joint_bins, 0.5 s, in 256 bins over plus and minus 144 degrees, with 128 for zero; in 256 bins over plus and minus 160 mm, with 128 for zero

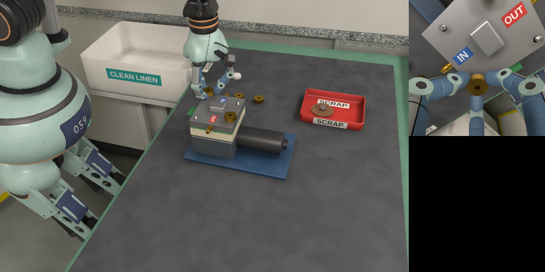R joints -1 16 115 0 40 166, 418 5 134, 1 0 -100, -97 -26 -1, 21, tips 0 -18 146, 17 10 146, -16 9 146. Torso joints 258. Base. Camera 595 -674 603, -21 73 -66, 97 23 -6

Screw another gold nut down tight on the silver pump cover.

128 128 128 128 128 77 51 128 125 128 130 129 128 125 130 128 128 128 128 128
